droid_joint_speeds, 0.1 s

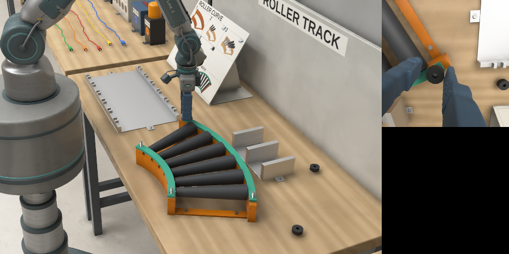R joints 29 39 115 -1 25 7, 456 -239 938, 0 0 -100, 59 81 -1, 41. Torso joints 295. Base. Camera -552 -1433 1838, 56 64 -52, 77 -64 3

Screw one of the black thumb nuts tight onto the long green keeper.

[0.04, -0.04, 0.11, 0.01, -0.07, -2.24, 0.55, 0.000, 0.000, 0.000, 0.00]
